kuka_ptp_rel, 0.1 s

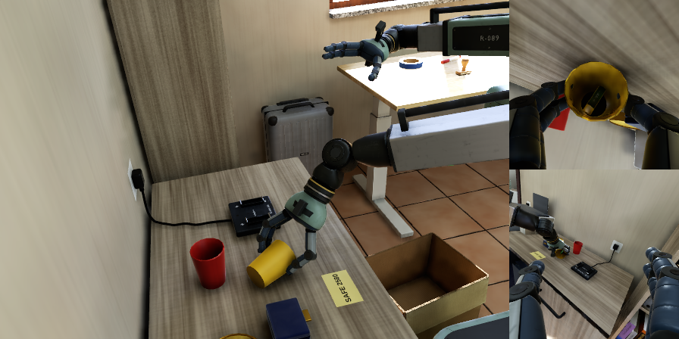R joints 73 81 69 84 -104 -30, 399 -505 299, 85 52 -7, 51 -79 33, 126, tips 0 -75 146, 12 74 147, -12 74 147. L joints -34 74 215 -39 -52 -3, 713 -124 38, 63 18 -76, -50 84 -22, 56, tips 0 39 145, 12 -34 146, -12 -35 147. Torso joints 645. Camera 839 504 621, -13 -86 -50, -97 20 -9

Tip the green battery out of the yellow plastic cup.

L: PTP_REL {A1 0.09, A2 -0.03, A3 0.5, A4 0.03, A5 0.07, A6 -0.08}
L: GRIP(41.4)
L: SET_thumb({thumb_x 0.0, thumb_y 5.3, thumb_z 0.8})
L: SET_index({index_x 0.0, index_y -3.9, index_z 0.2})
L: SET_middle({middle_x 0.0, middle_y -4.3, middle_z 0.2})
